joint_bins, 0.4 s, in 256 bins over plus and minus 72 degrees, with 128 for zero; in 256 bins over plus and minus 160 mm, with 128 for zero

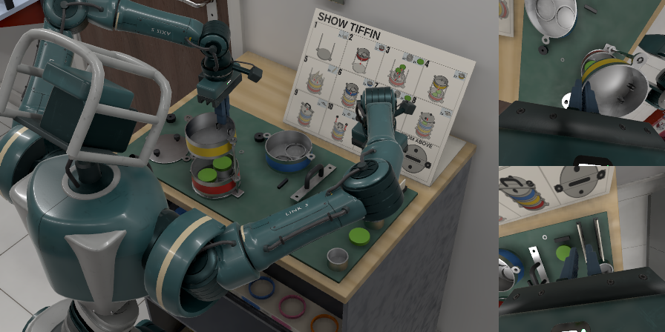R joints 114 37 -122 78 -72 72 34, 580 -260 88, 16 0 -99, 0 -100 0, 16. L joints 137 17 -128 94 -45 72 -27, 446 75 168, 0 0 -100, -99 -15 -1, 3. Torso joints 361. Base. Camera -457 -809 1177, 55 49 -68, 63 -77 -6

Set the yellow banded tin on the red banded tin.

128 128 128 128 128 128 128 36 127 128 127 129 127 126 129 1 128 128 128 128
